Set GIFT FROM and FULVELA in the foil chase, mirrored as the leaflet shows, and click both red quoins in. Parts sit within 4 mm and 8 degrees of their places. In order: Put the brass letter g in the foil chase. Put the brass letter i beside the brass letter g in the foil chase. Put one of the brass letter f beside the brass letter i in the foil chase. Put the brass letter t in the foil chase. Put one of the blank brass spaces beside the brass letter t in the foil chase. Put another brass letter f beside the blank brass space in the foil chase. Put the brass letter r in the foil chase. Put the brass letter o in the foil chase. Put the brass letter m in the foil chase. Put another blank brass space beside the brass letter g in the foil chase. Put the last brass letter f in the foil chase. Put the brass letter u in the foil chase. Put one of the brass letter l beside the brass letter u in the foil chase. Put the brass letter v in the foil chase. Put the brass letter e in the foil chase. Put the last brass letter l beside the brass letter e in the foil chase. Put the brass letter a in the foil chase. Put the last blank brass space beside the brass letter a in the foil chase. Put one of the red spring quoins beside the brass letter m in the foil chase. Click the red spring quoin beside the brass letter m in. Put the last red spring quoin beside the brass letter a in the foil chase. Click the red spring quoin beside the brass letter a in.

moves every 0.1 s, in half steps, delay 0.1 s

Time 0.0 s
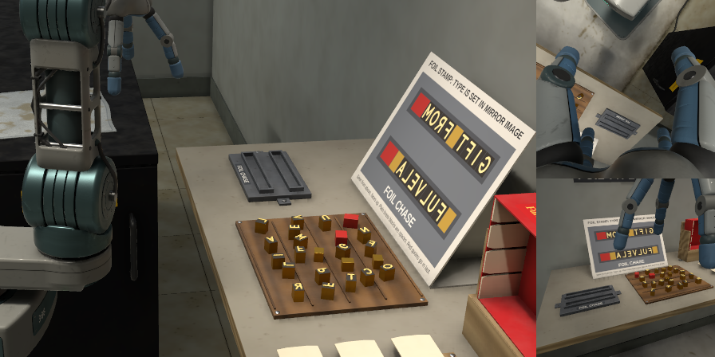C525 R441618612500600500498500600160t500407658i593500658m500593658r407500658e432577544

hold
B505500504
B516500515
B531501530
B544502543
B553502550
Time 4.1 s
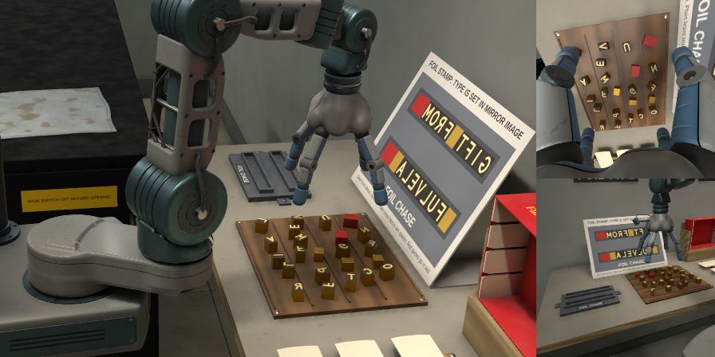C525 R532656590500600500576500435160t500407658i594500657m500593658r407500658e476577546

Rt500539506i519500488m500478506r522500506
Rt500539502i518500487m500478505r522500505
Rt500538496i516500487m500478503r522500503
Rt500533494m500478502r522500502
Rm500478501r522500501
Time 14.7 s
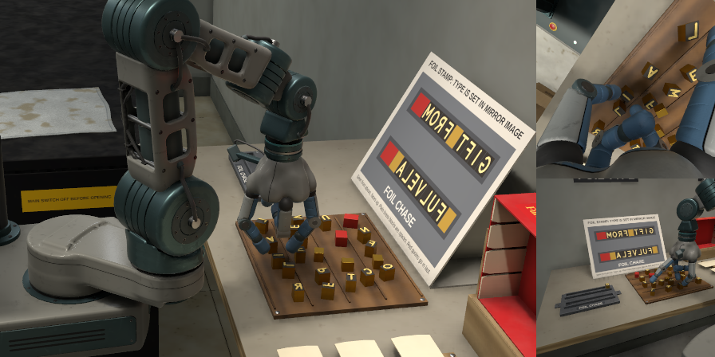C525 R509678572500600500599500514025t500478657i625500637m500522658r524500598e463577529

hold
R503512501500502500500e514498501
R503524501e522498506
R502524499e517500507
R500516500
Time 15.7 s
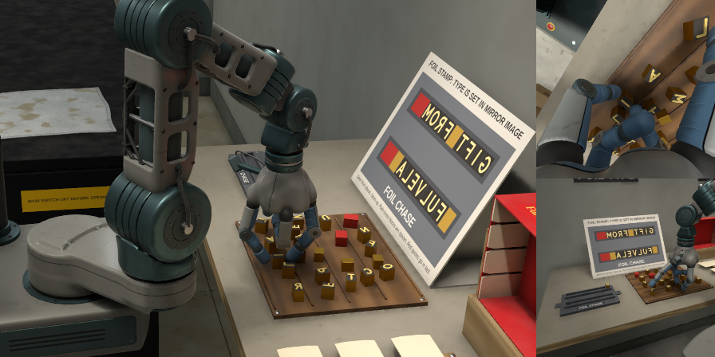C525 R509683572500600500599500514025t500478657i625500637m500522658r524500598e467577531

hold
hold
Rm500497500
Rt500503500m500496499
Rt500504500m500494499
Rt500505499m500493498
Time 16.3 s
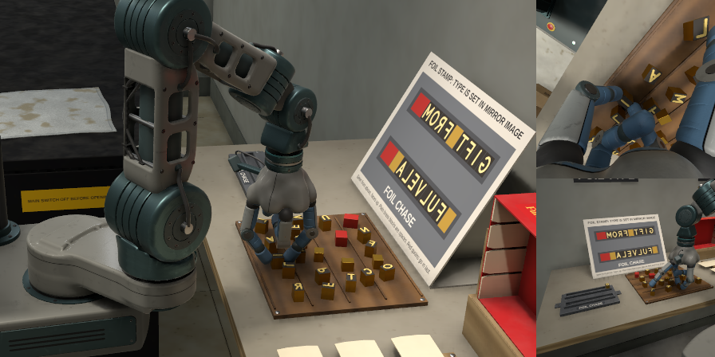C525 R509683572500600500599500514017t500481658i625500637m500517658r524500598e467577531

Rt500505498m500492497
R500500500t500505497m500491496
Rt500505496m500491494
hold
hold
R500476500
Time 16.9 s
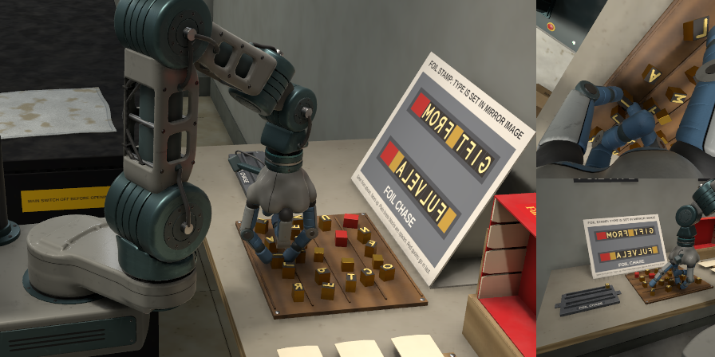C525 R509683572500600500599500514015t500482657i625500637m500516657r524500598e467577531

R501454502
R502454517
R503470539
R507484567498498501500
R510494588
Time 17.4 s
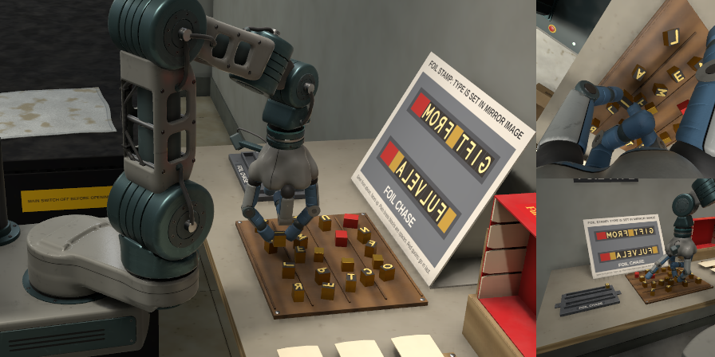C525 R510674578500600500599500514015t500482657i625500637m500516657r524500598e465577529

R513500607500496500500
R514502618
R512500621502496499500
R512500621502496499500
R514500620502496499500
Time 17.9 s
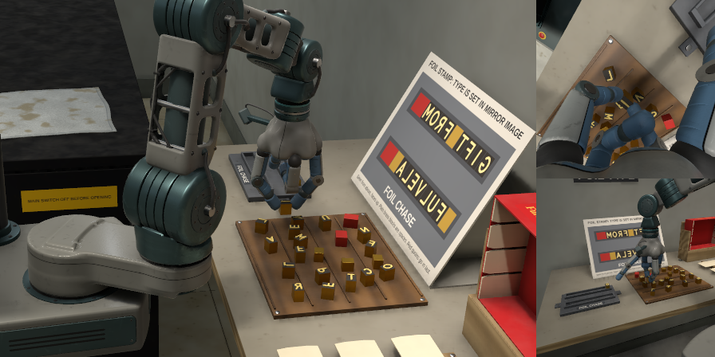C525 R513674607500600499599500517015t500482657i625500637m500516657r524500598e477578550

R514500622502496499500
R514498620502496499500
R513500619502496499500
R510504606502496499500
R508506589
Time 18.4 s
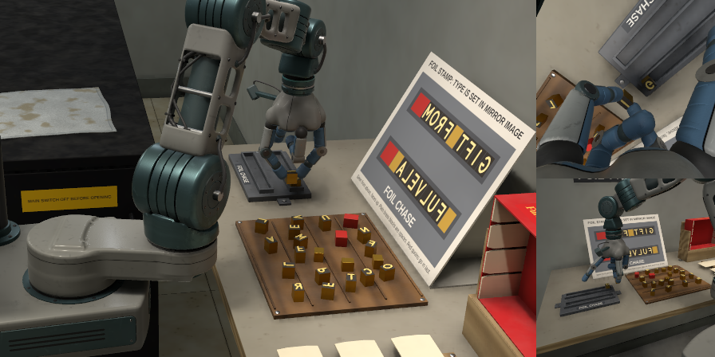C525 R517674639499600500598501520015t500482657i625500637m500516657r524500598e485584577

R507506562502498499500
R505506538e509520529
R503516519
R500522504
R500518500
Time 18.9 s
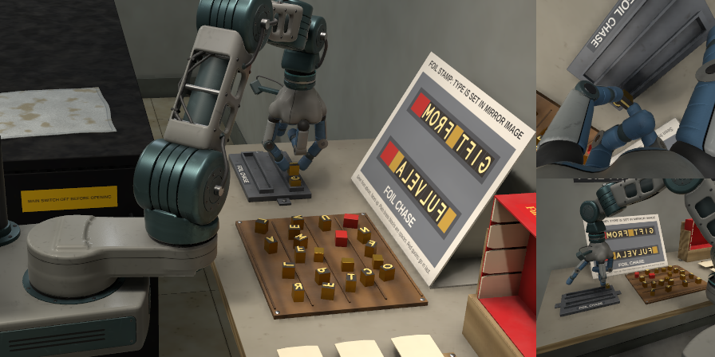C525 R518677651499600500598501521015t500482657i625500637m500516657r524500598e488590590

hold
hold
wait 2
R500502500
R500504500
R500508500
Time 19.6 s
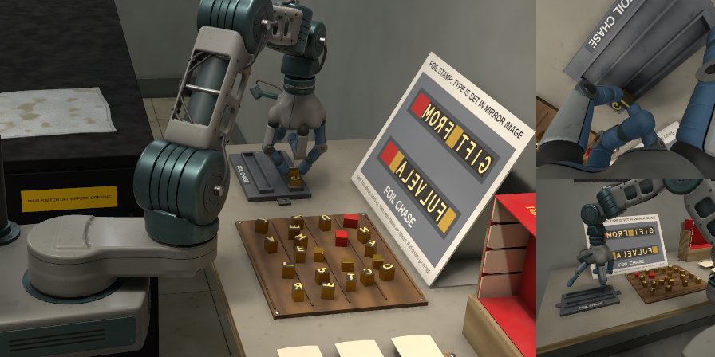C525 R518679651500600500598500522015t500482657i625500637m500516657r524500598e488590590

R500510500
R501510497
R501510497
R500506496
R500502496
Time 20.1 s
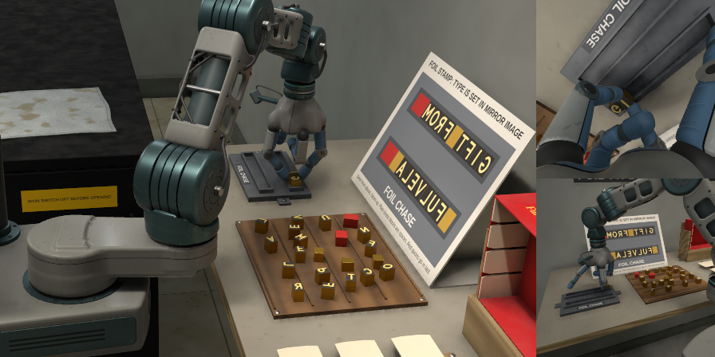C525 R518681651500600500598500522015t500482657i625500637m500516657r524500598e489591590

hold
R501500497
hold
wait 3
Rt500496500m500507500
Rt500494500m500508499
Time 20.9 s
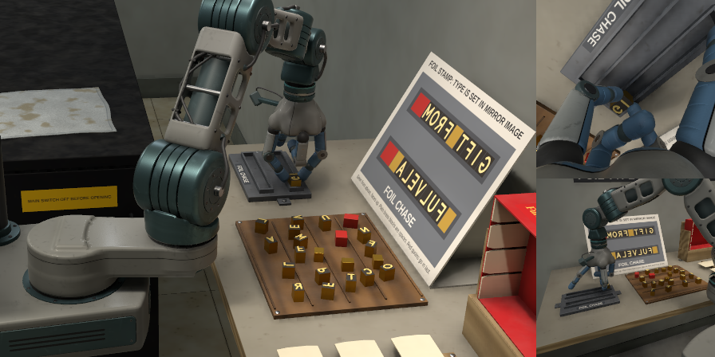C525 R518682651500600500598500522015t500482657i625500637m500516657r524500598e489590590

Rt500493500m500508499
Rt500498500m500504500
Rt500501501m500500501
Rm500498501
hold
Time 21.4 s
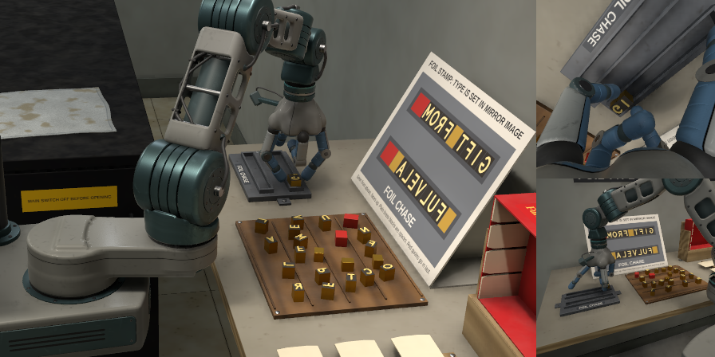C525 R518682651500600500598500522028t500476657i625500637m500524657r524500598e489590590

Rt500501500
hold
hold
R500480500
R501464497
R503464480
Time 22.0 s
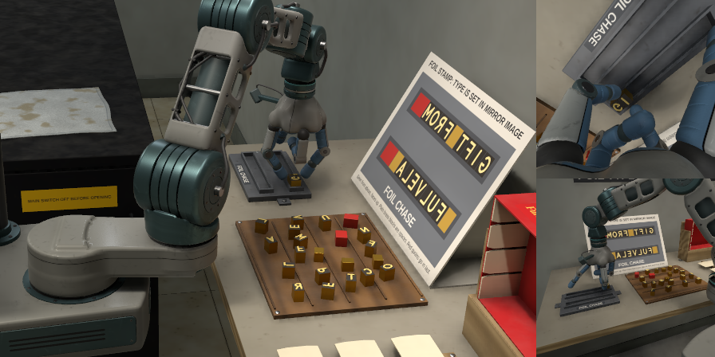C525 R518679651500600500598500522025t500478658i625500637m500522657r524500598e489590590

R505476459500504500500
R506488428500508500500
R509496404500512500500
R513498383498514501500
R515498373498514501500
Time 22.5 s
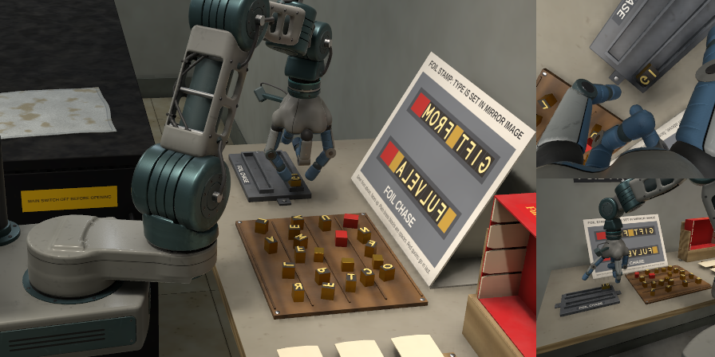C525 R520675633500600501599500515025t500478658i625500637m500522657r524500598e486585577

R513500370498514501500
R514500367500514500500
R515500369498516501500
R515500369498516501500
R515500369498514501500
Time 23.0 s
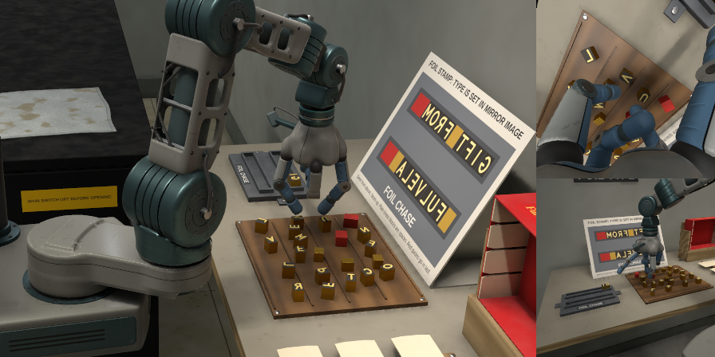C525 R524675599500600500600500501025t500478658i625500637m500522657r524500598e480579552

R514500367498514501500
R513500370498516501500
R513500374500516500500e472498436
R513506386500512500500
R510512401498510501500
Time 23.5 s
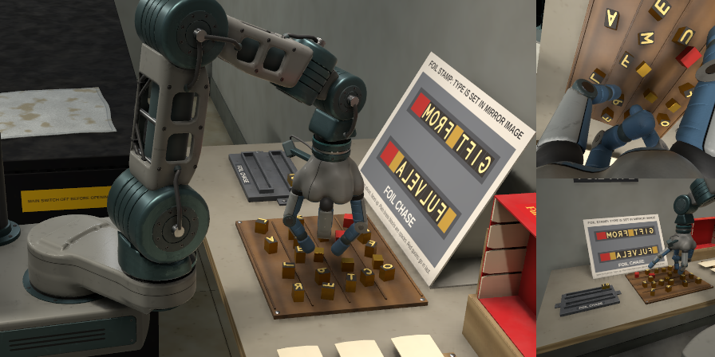C525 R527675564500600501599500488025t500478658i625500637m500522657r524500598e472577533

R508514432497508499500
R505512459497506499500
R502506478
hold
R500500500500500500500
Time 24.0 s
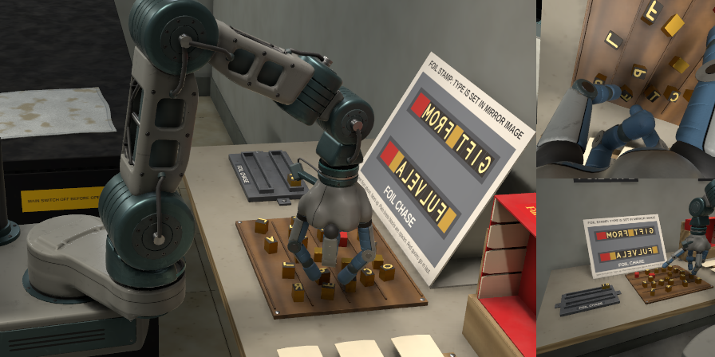C525 R528678550500600500599500483025t500478658i625500637m500522657r524500598e470577527

hold
hold
R500514500
R500526500
R501526502
R501516502
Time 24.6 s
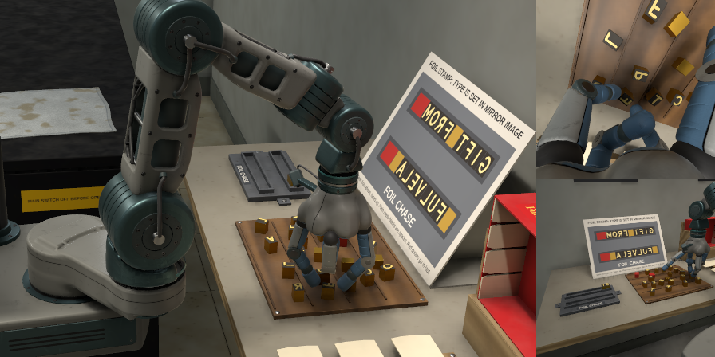C525 R528681551500600500599500483025t500478658i625500637m500522657r524500598e471578528

R500508500
hold
hold
hold
Rt500504500m500494501
hold
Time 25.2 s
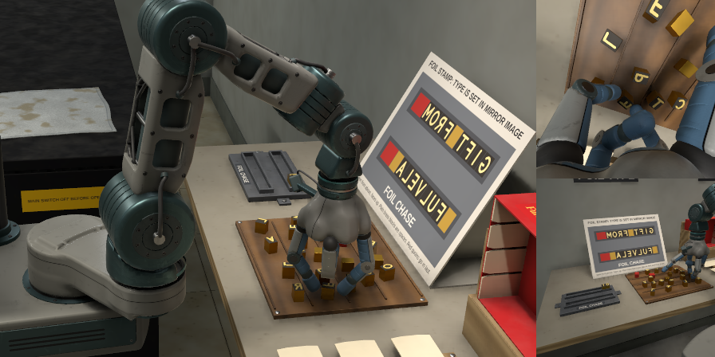C525 R528683551500600500599500483025t500478658i625500637m500522657r524500598e473578529

Rm500495500
hold
Rt500503500m500496499
Rt500504499m500494498
Rt500504498m500492497
Rt500504497m500491496
Rt500505497m500490495
Rt500505497
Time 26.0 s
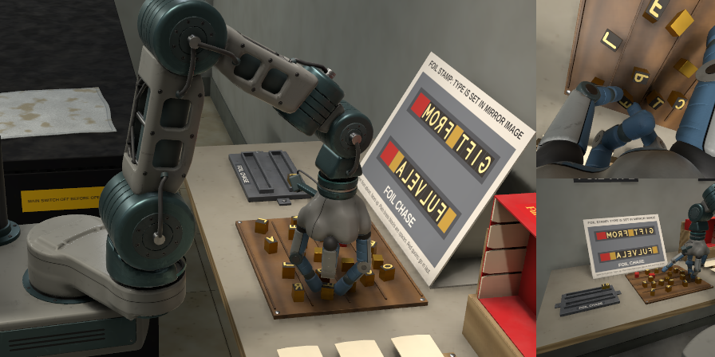C525 R529683551500600500599500483016t500482658i625500637m500517658r524500598e473578528

hold
hold
R500476500
R499454503
R497454520500498500500
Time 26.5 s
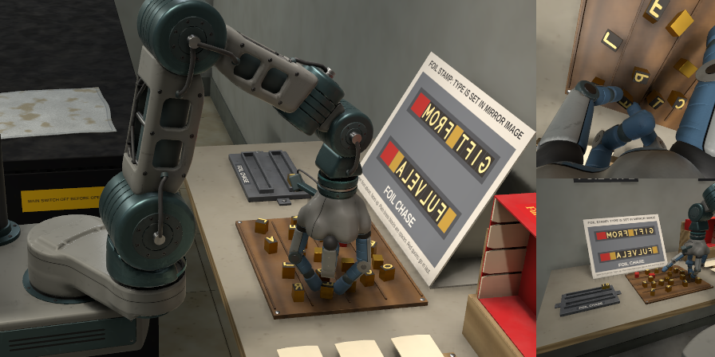C525 R529681551500600500599500483015t500481657i625500637m500516658r524500598e472578528

R496468543500494500500
R494484576500492500500
R490494602500490500500
R487500621498486501500
R485500634500486500500
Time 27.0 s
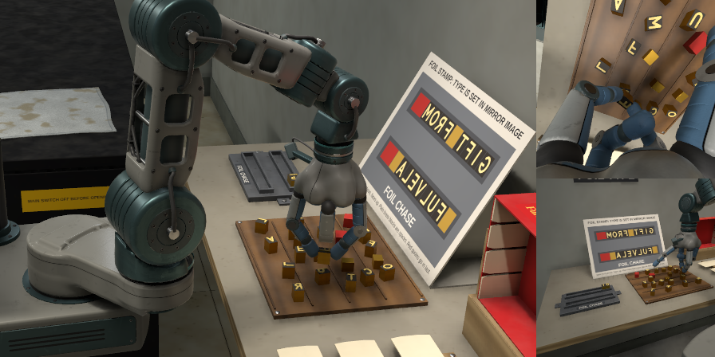C525 R527674565500600500599500488015t500481657i625500637m500516658r524500598e471577532

R483500639501486502500
R484500637501484502500
R485500636502484499500
R485500638502486499500
R485500638502486499500e529522591
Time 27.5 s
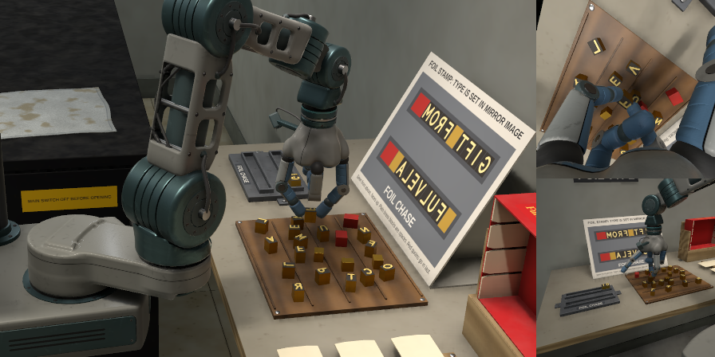C525 R523674601500600499600500502015t500481657i625500637m500516658r524500598e480579552

R485500638500484500500
R484500637502484499500
R485500636502486499500
R487502621502488499500
R489506600502490499500
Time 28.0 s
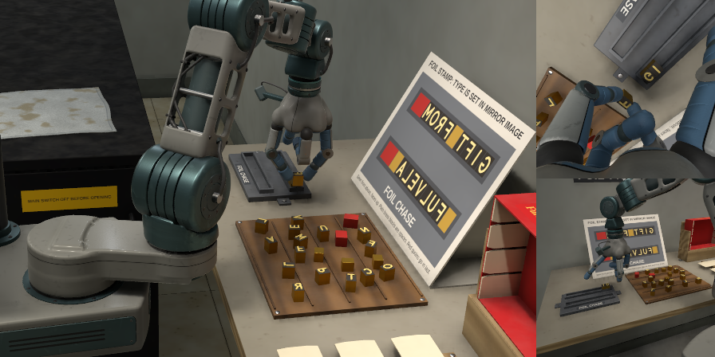C525 R519674638500600499599500516015t500481657i625500637m500516658r524500598e486585579

R493506570502492499500
R496508543502494499500
R498516522
R501522506
R500518500
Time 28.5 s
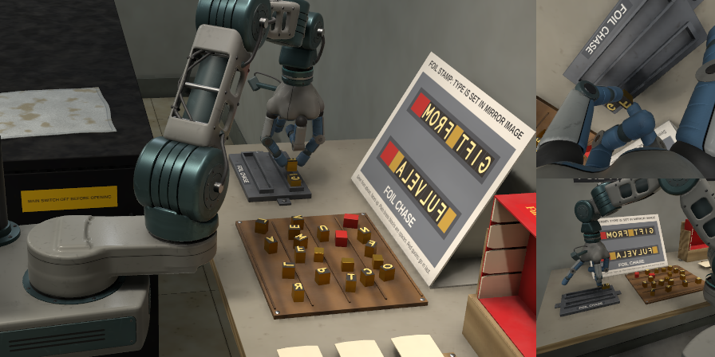C525 R517676655500600500598500522015t500481657i625500637m500516658r524500598e488590593

hold
hold
hold
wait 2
R501498497
hold
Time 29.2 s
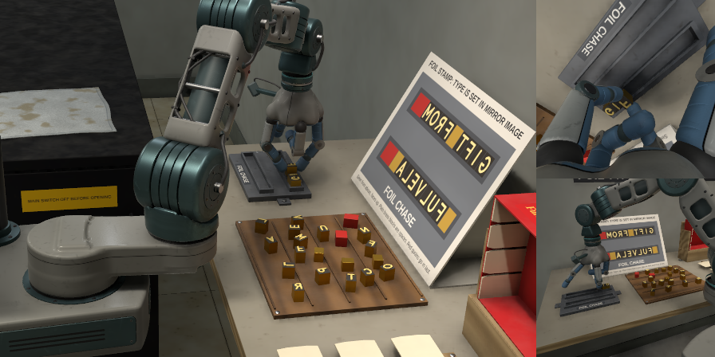C525 R517679656500600500598500522015t500481657i625500637m500516658r524500598e488591594

hold
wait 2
R500502500
R500506500
R500508500
R502510499
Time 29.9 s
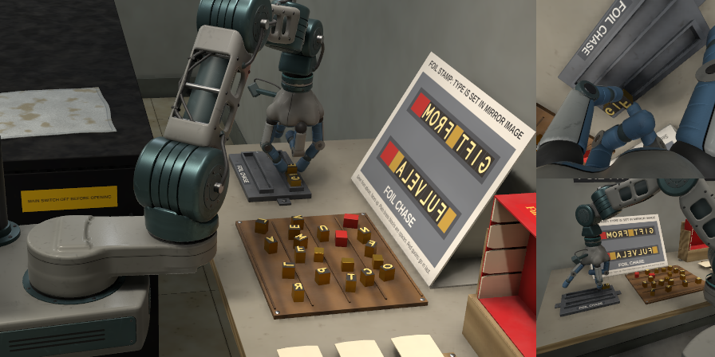C525 R517679655500600500598500522015t500481657i625500637m500516658r524500598e488591593

R502510499
R501510497
R500506496
R502502495
hold
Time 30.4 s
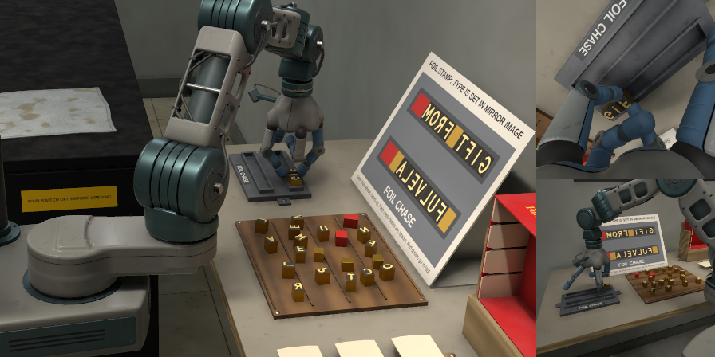C525 R517682655500600500598500522015t500481657i625500637m500516658r524500598e488591594

hold
Rt500497500m500505500
Rt500495500m500509500
Rt500494500m500508499
Rt500498500m500505500
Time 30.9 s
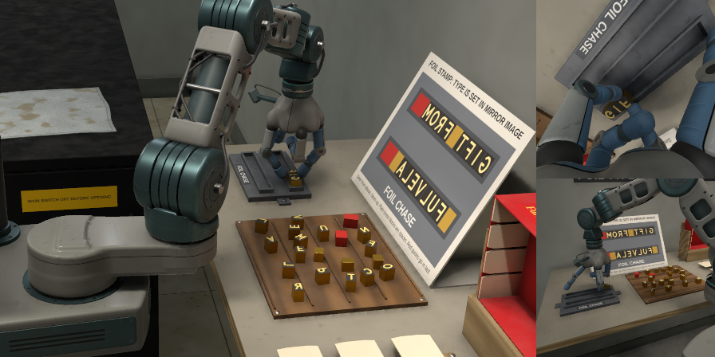C525 R518682654500600500598500522021t500479657i625500637m500519658r524500598e488591593

Rt500501500m500501500
Rm500498501
Rm500498500
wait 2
R499482498
R500464496
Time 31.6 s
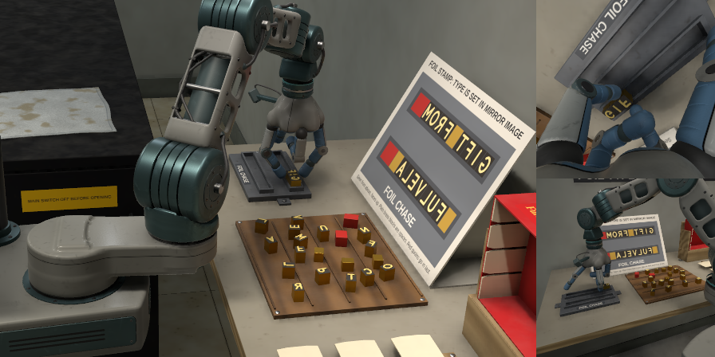C525 R518682654500600500598500522025t500478657i625500637m500522657r524500598e488591593

R504464482500494500500
R510476460500484500500
R516488430500474500500
R519496405500464500500
R524500386498458501500
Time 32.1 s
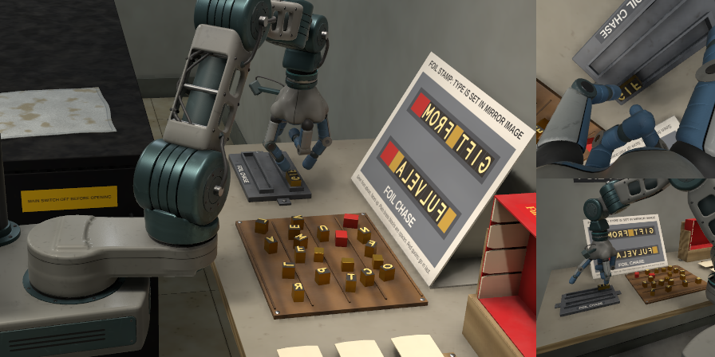C525 R519675649500600500596500529025t500478657i625500637m500522657r524500598e487587585

R527500378498454501500
R527498374498452501500
R527498371498450501500
R527500371498450501500e489492410
R528500373500452500500
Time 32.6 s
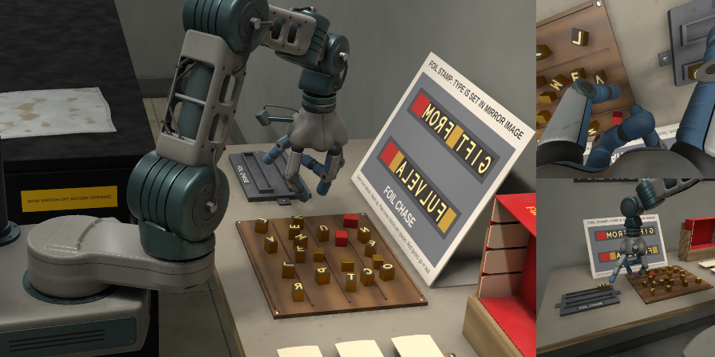C525 R526675614500600500573500568025t500478657i625500637m500522657r524500598e485582561

R527500371500452500500
R527500374498450501500
R528500373498450501500
R527500374498452501500
R523506387497458499500
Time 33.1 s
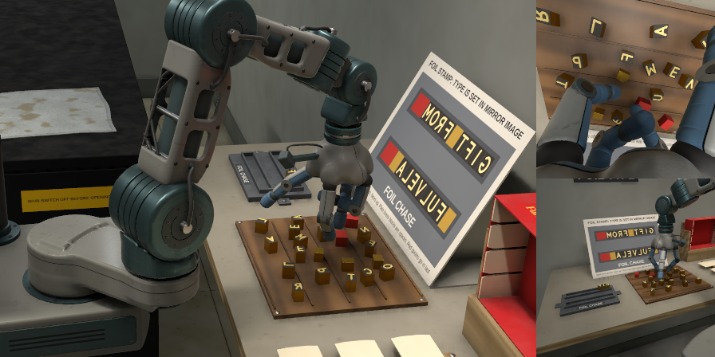C525 R533675580500600500535500594025t500478657i625500637m500522657r524500598e481580541

R520512407499464498500
R515514435500474500500
R511512458498484501500
R506508481497492499500
hold
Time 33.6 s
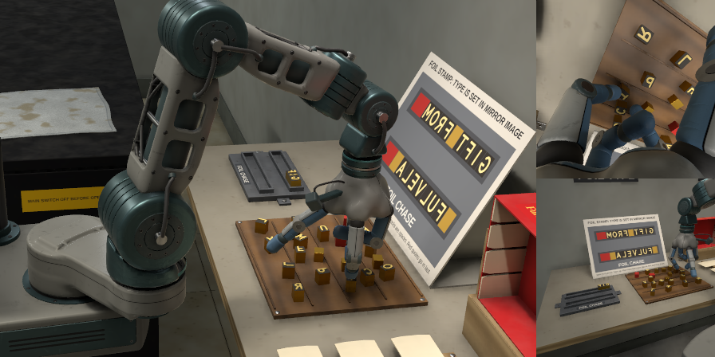C525 R538678558499600500507500600025t500478657i625500637m500522657r524500598e479580532

hold
hold
hold
hold
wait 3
R498512501500502500500
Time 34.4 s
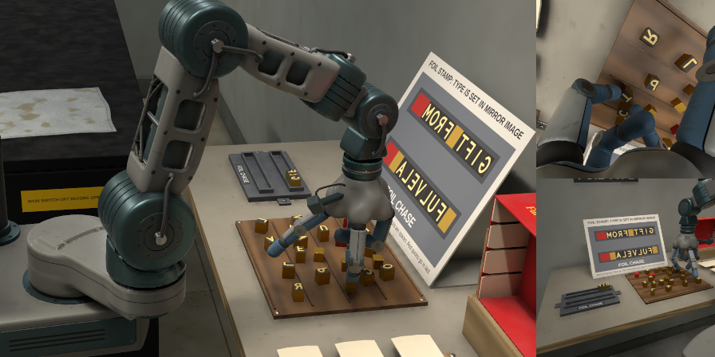C525 R538678557500600499506501600025t500478657i625500637m500522657r524500598e479580532

R498524501500504500500
R500526500
R500516500
R500508500
hold
